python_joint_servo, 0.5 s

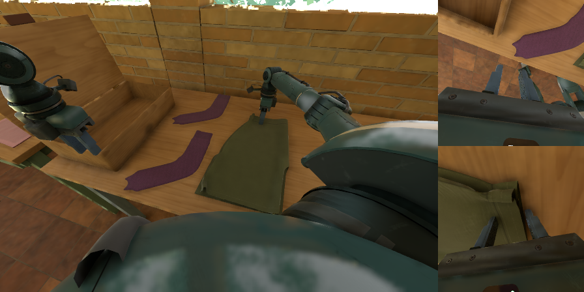R joints 61 51 -50 44 69 -94 -57, 508 -528 16, -9 8 -99, 70 -71 -12, 54. L joints 99 33 -90 92 98 -95 22, 486 133 187, 0 0 -100, -61 -79 0, 32. Torso joints 351. Base. Head -30 48. Camera 97 -39 477, 58 -34 -74, -50 -87 0
right.servo_j([1.070, 0.890, -0.875, 0.771, 1.209, -1.648, -0.997])
right.gripper.move(0.054)
left.servo_j([1.731, 0.573, -1.575, 1.607, 1.708, -1.650, 0.382])
left.gripper.move(0.032)
torso.move(0.351)
base.move(0.000, 0.000, 0.000)
head.move(-0.525, 0.839)

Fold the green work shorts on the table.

right.servo_j([1.067, 0.886, -0.875, 0.762, 1.208, -1.641, -1.001])
right.gripper.move(0.057)
left.servo_j([1.731, 0.570, -1.575, 1.603, 1.708, -1.651, 0.381])
